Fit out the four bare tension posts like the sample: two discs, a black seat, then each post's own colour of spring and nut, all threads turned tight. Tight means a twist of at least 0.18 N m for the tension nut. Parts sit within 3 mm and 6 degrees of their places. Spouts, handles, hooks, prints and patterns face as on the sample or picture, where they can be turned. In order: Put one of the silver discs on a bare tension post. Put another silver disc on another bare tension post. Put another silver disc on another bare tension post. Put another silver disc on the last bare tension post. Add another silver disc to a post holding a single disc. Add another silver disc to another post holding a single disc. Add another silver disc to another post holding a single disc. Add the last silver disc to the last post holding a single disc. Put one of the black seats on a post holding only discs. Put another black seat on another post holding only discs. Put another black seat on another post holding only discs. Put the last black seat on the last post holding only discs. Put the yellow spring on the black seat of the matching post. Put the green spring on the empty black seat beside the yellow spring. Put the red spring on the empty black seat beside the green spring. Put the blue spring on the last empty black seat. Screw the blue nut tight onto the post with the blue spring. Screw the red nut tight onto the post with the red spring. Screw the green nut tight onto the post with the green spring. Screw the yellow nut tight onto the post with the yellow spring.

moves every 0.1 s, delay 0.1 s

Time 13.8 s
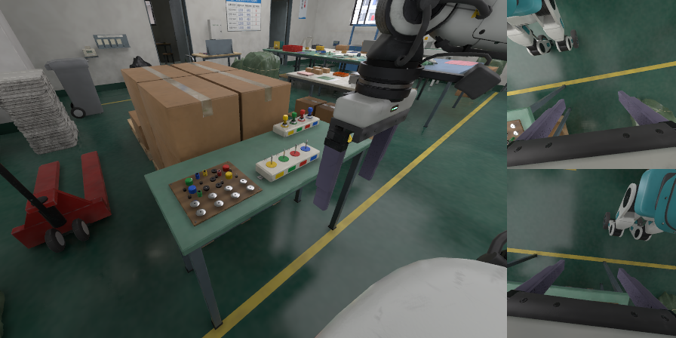C536 R542564319500600500419500442128e612510296 L380565248500600500419500442128e384509174

hold
B503500496
B512500485
B524499471
R500501502 L499501503 B535499457
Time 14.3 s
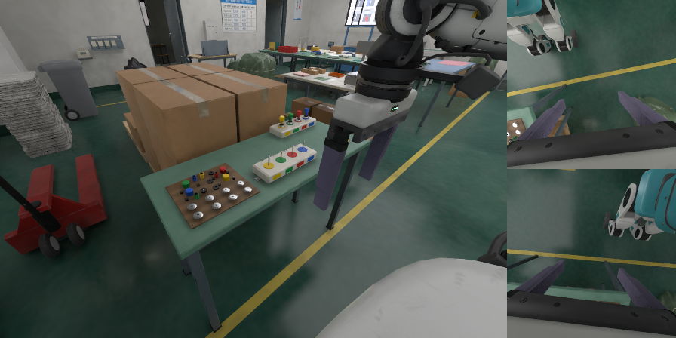C536 R542564319500600500419500442128e612510297 L380565249500600501419500441128e385510172

L500501503 B543498445
B550497437
B554497432
L500500502 B556496429
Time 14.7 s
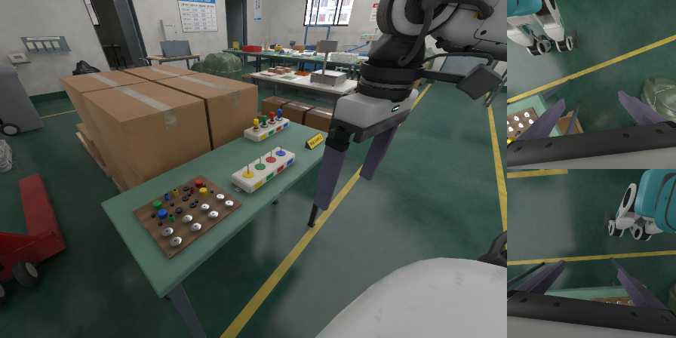C536 R542564319500600500419500442128e612510297 L380565249500600500419500441128e387509169

B555496430
B552497435
B546498442
B538498452
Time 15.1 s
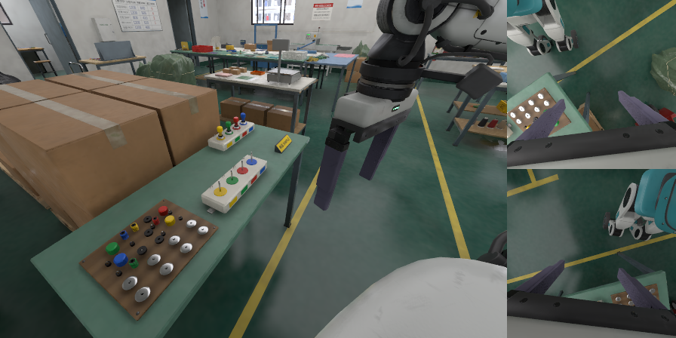C537 R542564319500600500419500442128e612510296 L380565249500600500419500442128e387509170

B528498464
L501499498 B517499478
hold
R499499498 L500500497 B500500507
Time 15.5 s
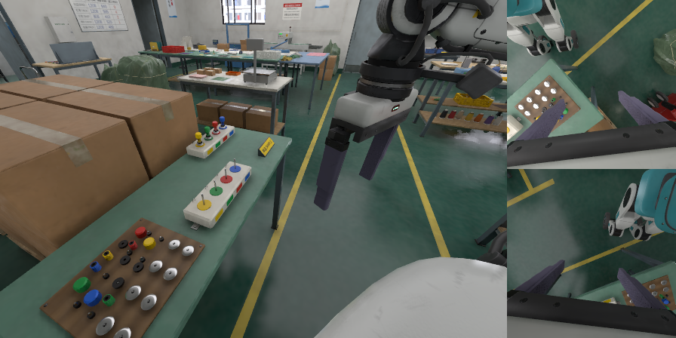C537 R542564319500600500419500442128e612510296 L380565249500600499419500442128e385509174

B500500520
L499500500 B502501531
L499500500 B504501542
R499500500 L499500499 B504500552
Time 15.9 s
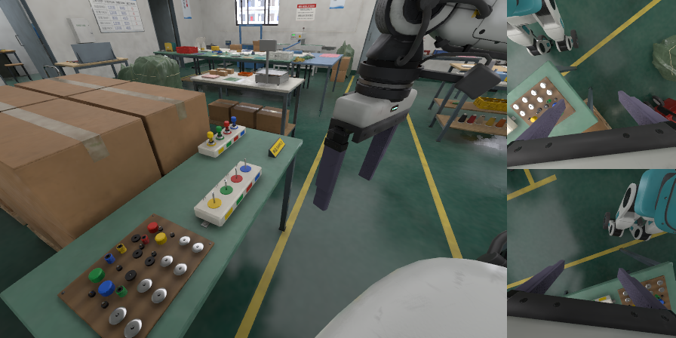C536 R542564319500600500419500442128e613509294 L380565248500600500419500441128e384509176

R499500500 B505500560
L500500499 B505500567
B505500572
B505500574
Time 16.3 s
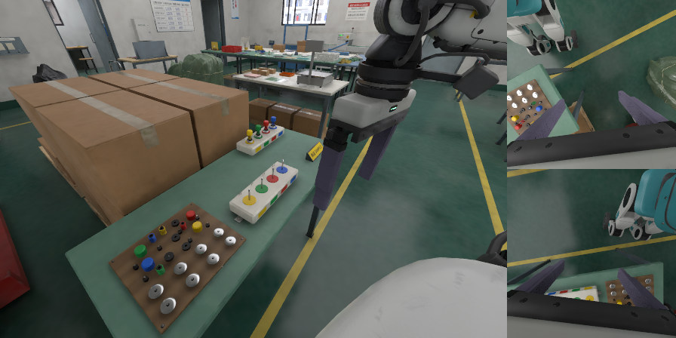C536 R541564319500600500419500442128e614509293 L380565248500600500419500441128e383510177

B506500575
B506501574
B505501570
B504500564
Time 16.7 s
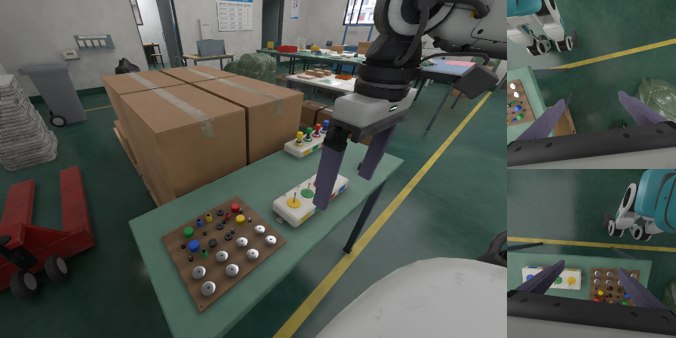C537 R541564319500600500419500442128e614509293 L380565248500600500419500442128e383510177

B504500557
B503500548
L500500501 B503500538
B502500527
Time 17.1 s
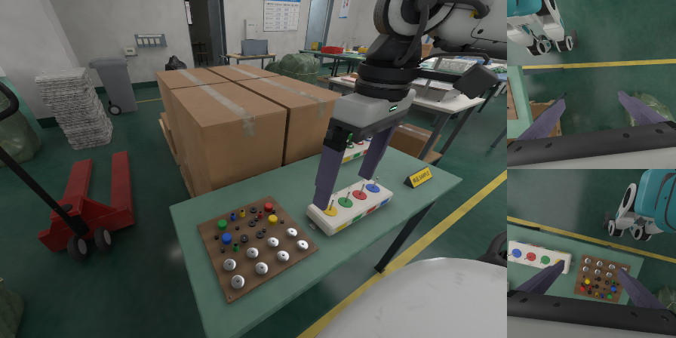C536 R541564319500600500419500442128e613509295 L380565248500600500419500442128e384510175

R501500500 L501500501 B501500515
L501500501
R501500500
hold
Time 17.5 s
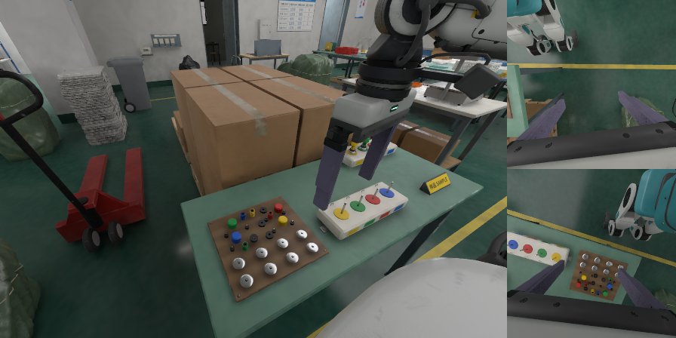C536 R542564319500600500419500442128e612509297 L380565248500600500419500442128e384510174

hold
hold
hold
R500501501500501501500
R501502503499502502500
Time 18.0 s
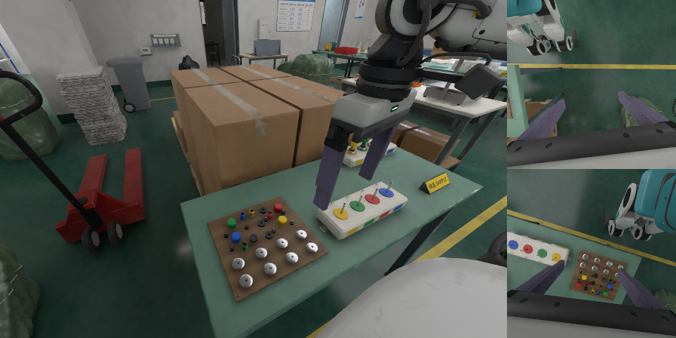C536 R542564319500600500419500442128e612510297 L380565248500600500419500441128e384510174

R502503504499504503500
R502504506499505503500
R501506507498506504500e505515502
R500508508497507506500
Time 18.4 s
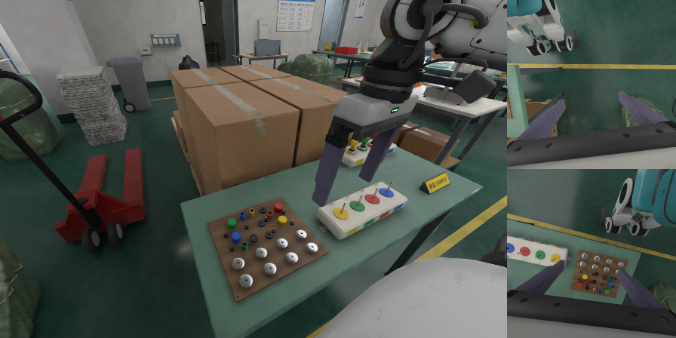C536 R542565321495600498415495447128e614515297 L380565248500600500419500442128e384510174

R499510509497507506500e505527506
R496512510496506506500e501528510
R492513510496505505500e499530513
R488514509496505504500e495531517
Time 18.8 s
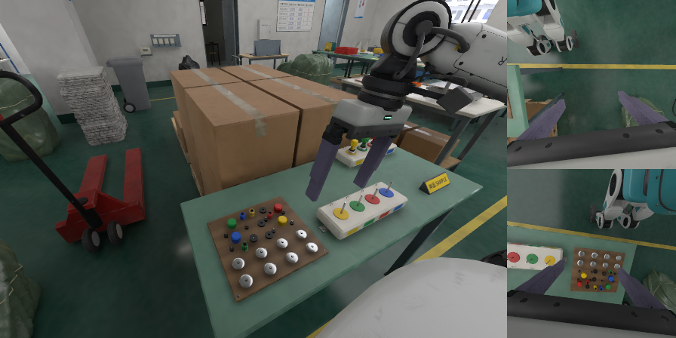C536 R541570325485599493412483456128e616526300 L380565248500600500419500441128e384510174

R485515508496504504500e490529520
R481515508496502503500e486528521
R478513508497501501500e481524524 Le500499501
R475512507498500500500e477517526
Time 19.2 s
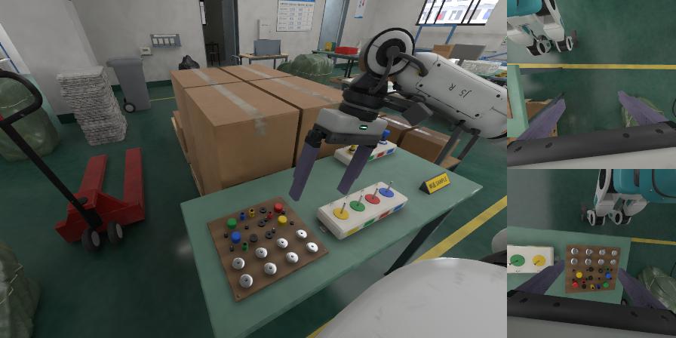C536 R533577329480597487411476462128e612539308 L380565248500600500419500442128e384510174

R472509507499498498500e474513527
R473508506500498496500e472506526
R475506506502498495500e472501523
R477503506504497495500e473497520
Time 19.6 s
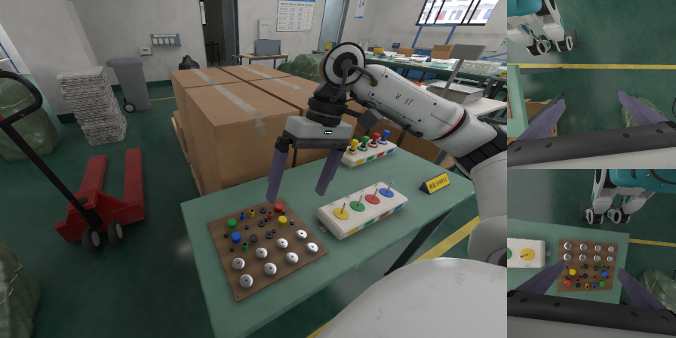C536 R522581332484598486410480460128e600545320 L380565248500600500419500441128e384509174

R480501506505497495500e475493517
R482500506505498494500e477490515
R485499506505499494500e478490513
R488498505506499495500e482490509 Le500499501
